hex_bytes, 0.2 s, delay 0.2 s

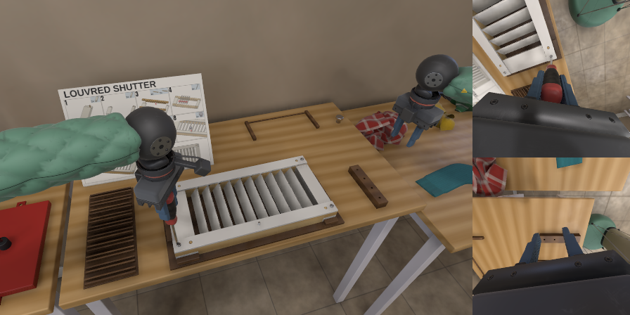R 496 574 675, 0 100 0, 50 0 -87, 44. L -143 527 385, 0 100 1, -28 1 -96, 29. Base. Camera 736, 0 70 72, 100 -1 0

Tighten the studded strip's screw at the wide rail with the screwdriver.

8047FB8058008008009AB7F7802804806805CFCFFF800800800
